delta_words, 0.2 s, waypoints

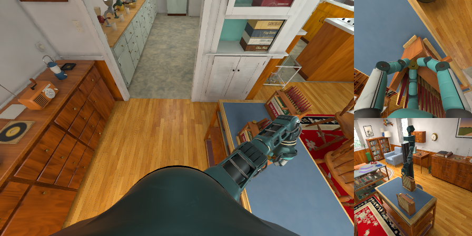R 498 663 225, 7 100 0, -29 2 96, 17, tips 0 -16 152, 16 9 152, -14 8 152. Base. Camera 1726, 0 81 59, 100 0 0

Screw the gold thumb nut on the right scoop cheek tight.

R near 1 cw 12 tipleft 1 close 16t500522488i472484481m527484480 B500500500
